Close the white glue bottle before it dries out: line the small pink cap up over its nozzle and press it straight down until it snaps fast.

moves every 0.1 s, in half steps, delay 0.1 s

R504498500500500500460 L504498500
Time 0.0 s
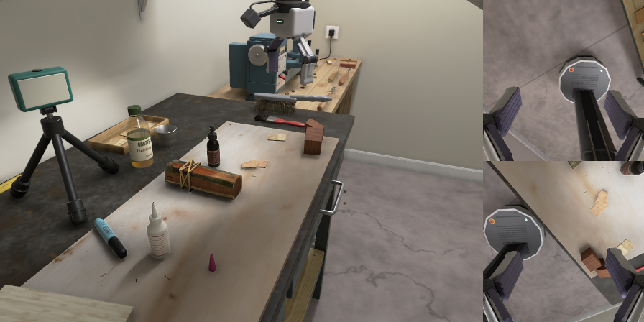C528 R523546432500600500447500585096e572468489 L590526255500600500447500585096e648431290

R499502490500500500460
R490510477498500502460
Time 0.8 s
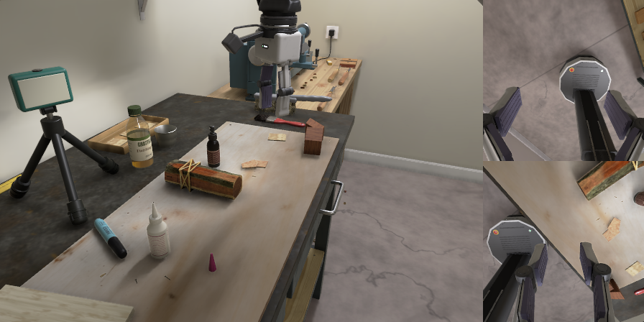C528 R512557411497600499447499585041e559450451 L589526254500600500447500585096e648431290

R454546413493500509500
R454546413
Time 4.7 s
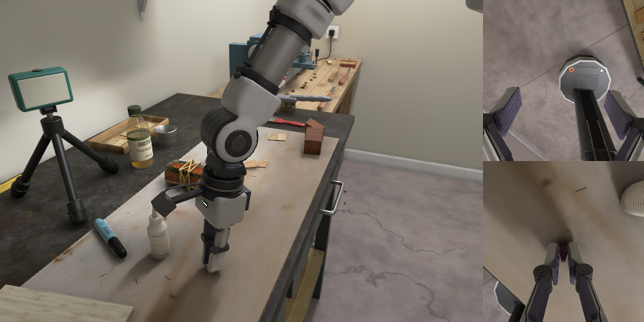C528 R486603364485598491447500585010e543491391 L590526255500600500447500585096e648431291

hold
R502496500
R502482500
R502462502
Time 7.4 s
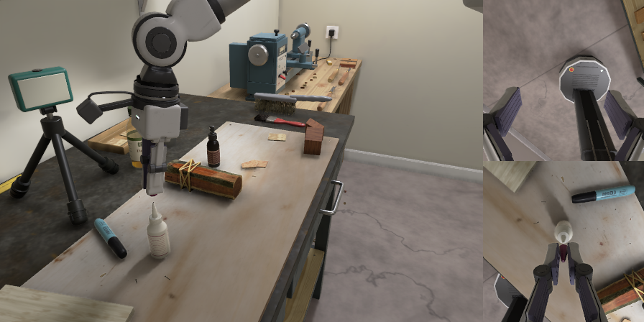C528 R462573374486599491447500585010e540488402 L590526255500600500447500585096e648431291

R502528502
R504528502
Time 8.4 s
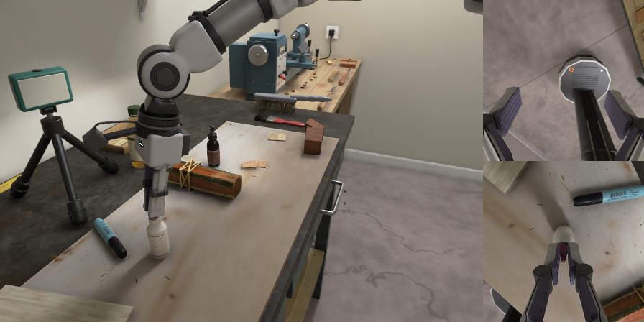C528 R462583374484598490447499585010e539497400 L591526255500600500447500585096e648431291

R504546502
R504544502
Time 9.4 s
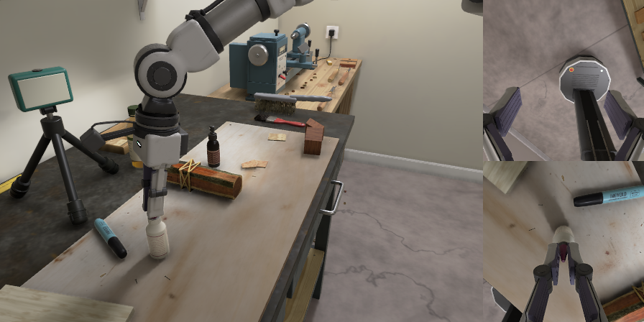C528 R462582374485598491447500585010e539495401 L589526254500600500447500585096e648431291

hold
hold
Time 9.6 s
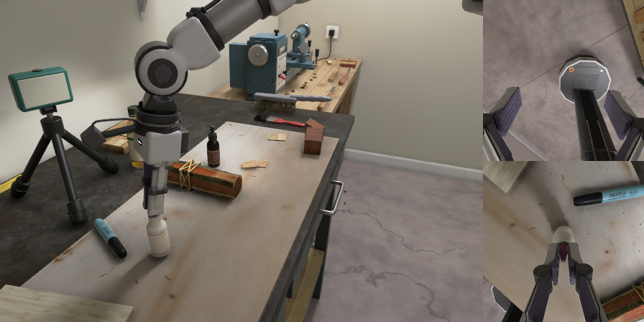C528 R462582374485598491447500585010e539495401 L590526255500600500447500585096e648431291

hold
R504504502
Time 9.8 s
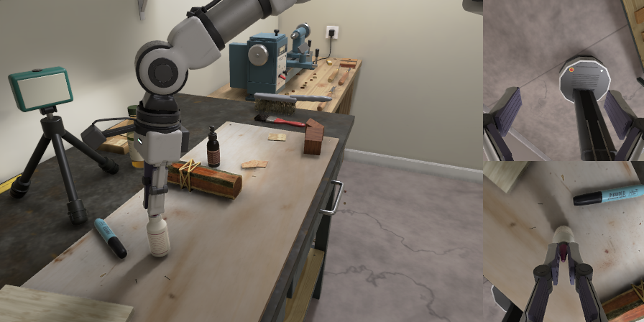C528 R462582374485598491447500585010e539495401 L590526255500600500447500585096e648431291

R506510502
hold
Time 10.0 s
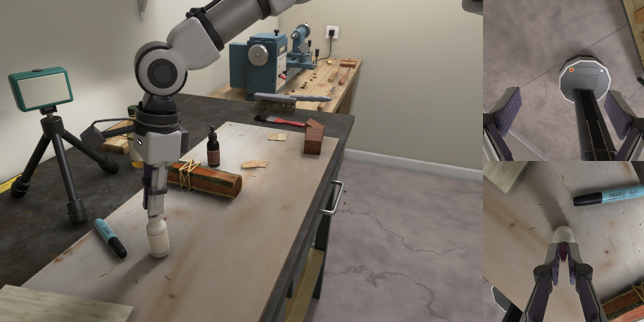C528 R462582374485598491447500585010e539495401 L589526255500600500447500585096e648431291

hold
hold
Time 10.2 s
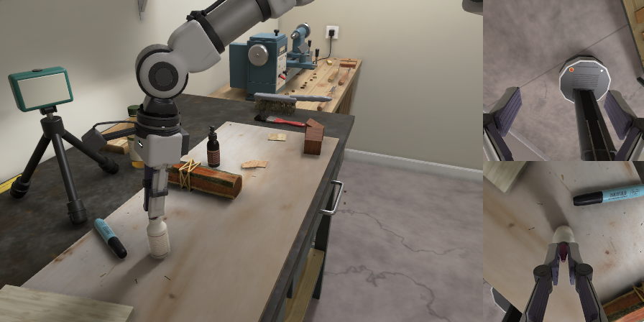C528 R462583374485598491447500585010e539495401 L590526255500600500447500585096e648431291

hold
R504502500500500498540
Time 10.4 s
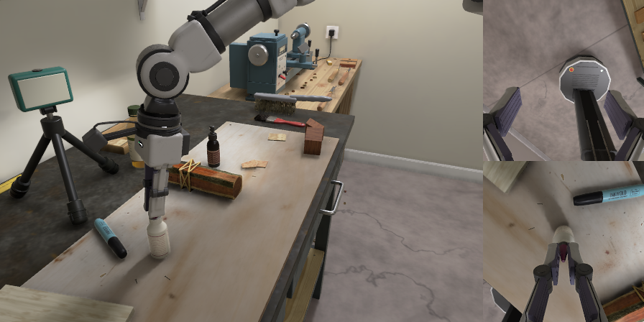C528 R462583374485598491447500585010e539495401 L590526255500600500447500585096e648431291

R504502502500500500540
R504500502500500500540
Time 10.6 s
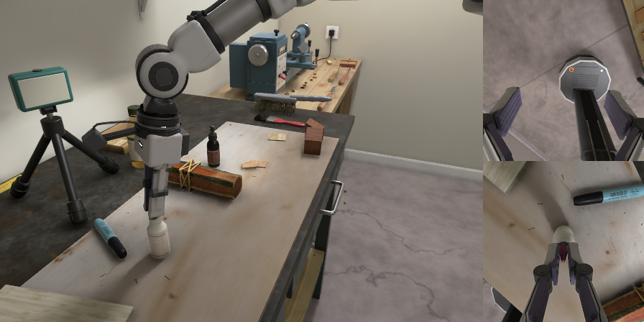C528 R462583374485598491447500585015e539496401 L590526255500600500447500585096e648431291

R504496502500500500540
R504496500500500500540
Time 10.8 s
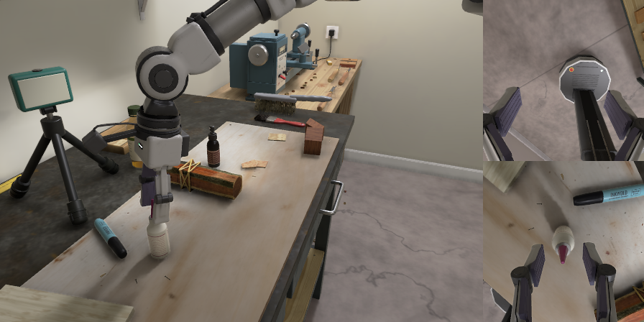C528 R462584374485598491447500585064e539496401 L590526255500600500447500585096e648431291

R506496500500500500532
hold
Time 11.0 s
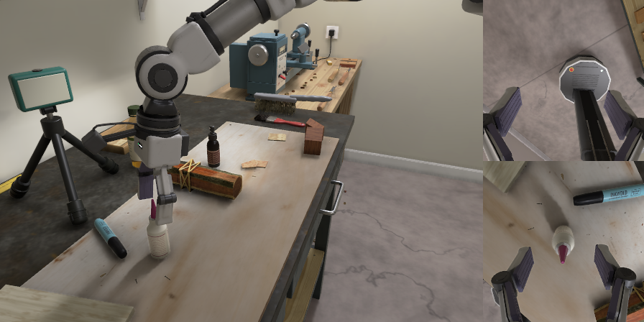C528 R462584374485598491447500585095e539496401 L590526255500600500447500585096e648431291

hold
R504496502
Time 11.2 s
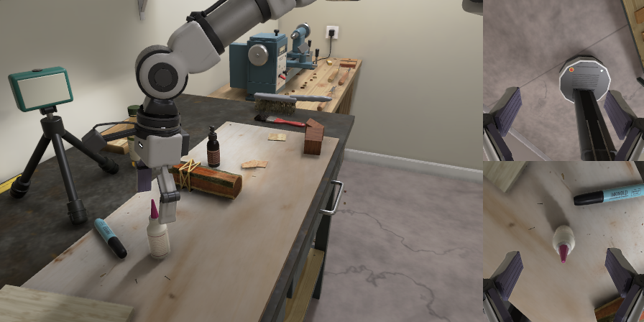C528 R462583374485598491447500585096e539496401 L590526255500600500447500585096e648431291

R504490502
R504474502
R504454500
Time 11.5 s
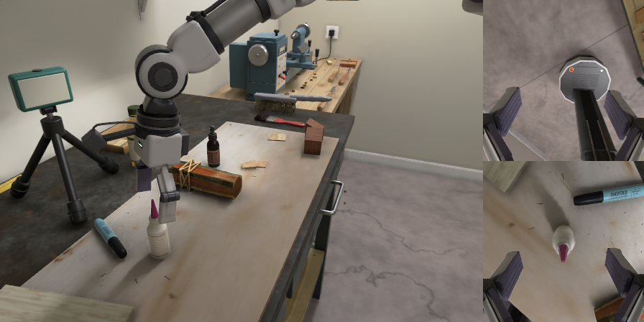C528 R462583374485598491447500585096e539495401 L590526255500600500447500585096e648431291

R504430500
R506414500
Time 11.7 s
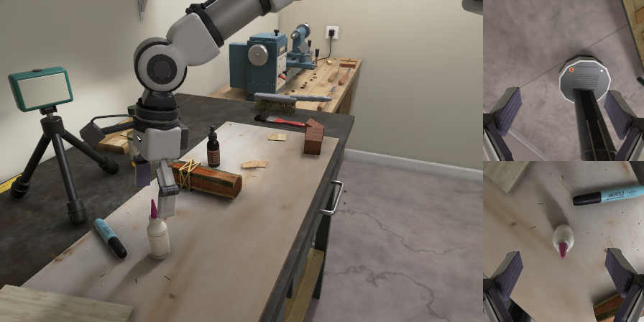C528 R462579374485598491447500585096e539493401 L590526255500600500447500585096e648431291

R506408502
R506420502
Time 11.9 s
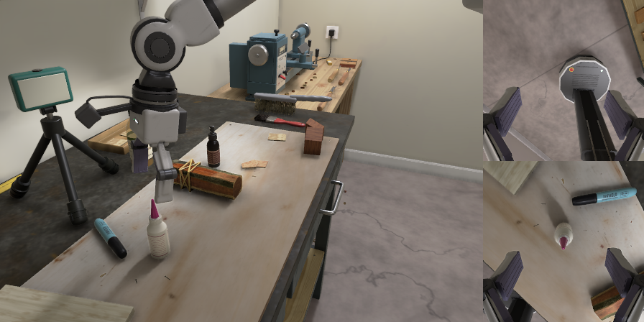C528 R462571374485598491447500585096e540487402 L590526255500600500447500585096e648431291

R504442502
R502470500
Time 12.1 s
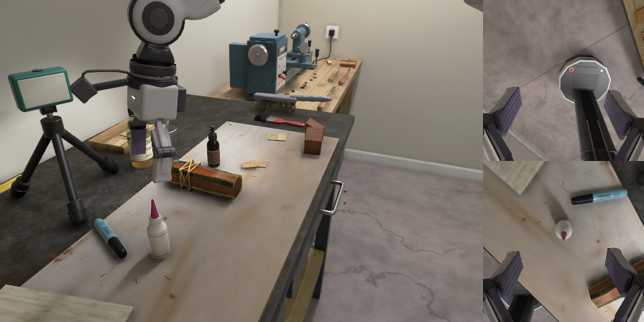C528 R462563374485598491447500585096e541482403 L590526255500600500447500585096e648431291

hold
hold
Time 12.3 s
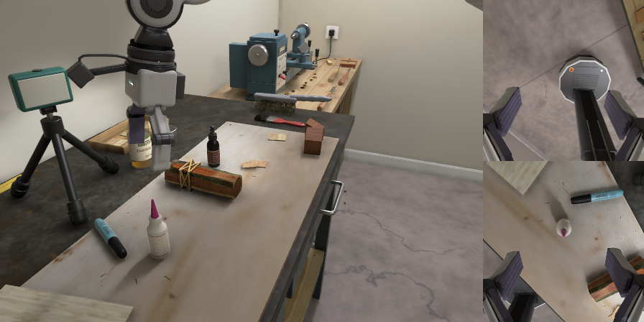C528 R462560374485598491447500585096e542480403 L590526255500600500447500585096e648431291

hold
hold
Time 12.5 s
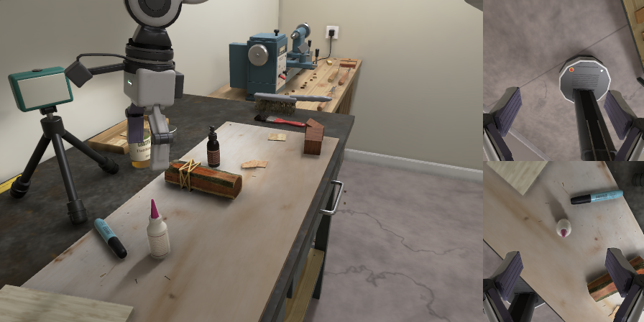C528 R462560374485598491447500585096e542481403 L590526255500600500447500585096e648431291

hold
hold
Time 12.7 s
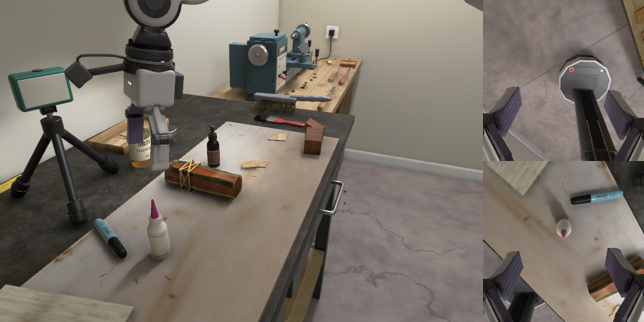C528 R462560374485598491447500585096e542481403 L590526255500600500447500585096e648431291

hold
hold
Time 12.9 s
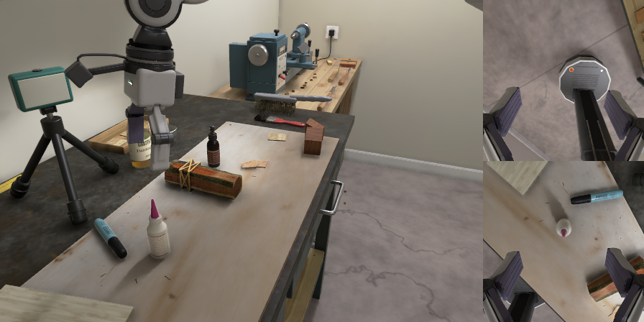C528 R462560374485598491447500585096e542481403 L590526255500600500447500585096e648431291

hold
hold
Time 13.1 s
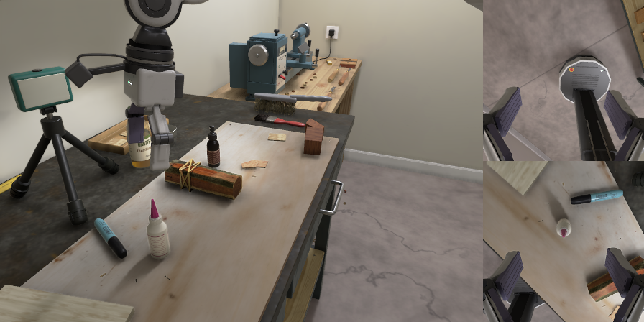C528 R462560374485598491447500585096e542481403 L590526255500600500447500585096e648431291

hold
hold
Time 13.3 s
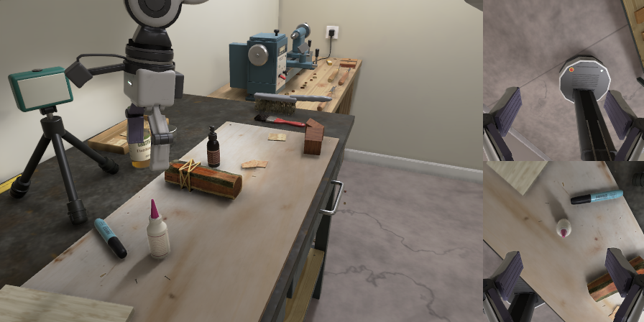C528 R462560374485598491447500585096e542481403 L590526255500600500447500585096e648431291

done
